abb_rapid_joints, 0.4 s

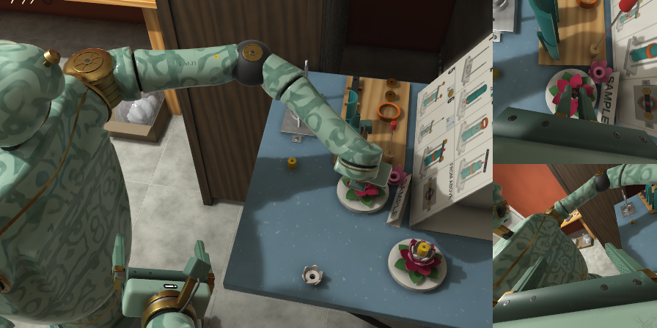R joints 62 25 -20 112 -90 115 -45, 345 -78 1223, -48 82 -31, 85 35 -40, 110. L joints 96 30 -109 64 -140 102 88, 614 351 915, 7 47 -88, 99 -15 0, 13. Torso joints 322. Camera 629 -407 1946, -22 56 -80, 96 29 -7
T_ROB_R: MoveAbsJ [61.9,25.5,-19.6,111.5,-90.4,114.9,-45.2], vmax, fine, tool0;
T_ROB_R: g_MoveTo 110.0;
T_ROB_L: MoveAbsJ [96.1,30.4,-108.8,63.9,-140.2,102.3,87.7], vmax, fine, tool0;
T_ROB_L: g_MoveTo 13.4;
Set_torso [322.2];

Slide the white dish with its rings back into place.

T_ROB_R: MoveAbsJ [61.9,25.5,-19.6,111.6,-90.4,114.9,-45.2], vmax, fine, tool0;
T_ROB_L: MoveAbsJ [98.6,35.0,-110.1,79.3,-142.9,103.1,90.5], vmax, fine, tool0;
T_ROB_L: g_MoveTo 0.1;
